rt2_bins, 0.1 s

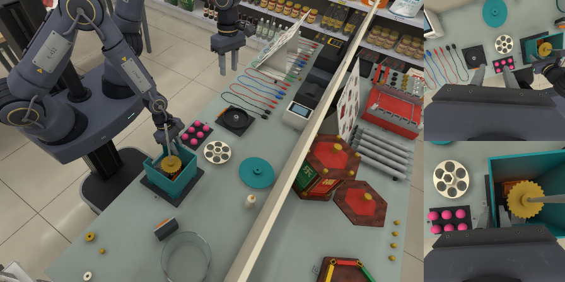R 407 68 112, 37 0 -93, 0 -100 0, 20. L 467 299 382, 19 -7 -98, -34 -94 0, 41. Base. Camera 760 -321 865, -28 53 -80, 84 54 7

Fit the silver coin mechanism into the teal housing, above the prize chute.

0 125 128 136 128 128 128 209 130 120 124 128 127 121 145 128 128 128
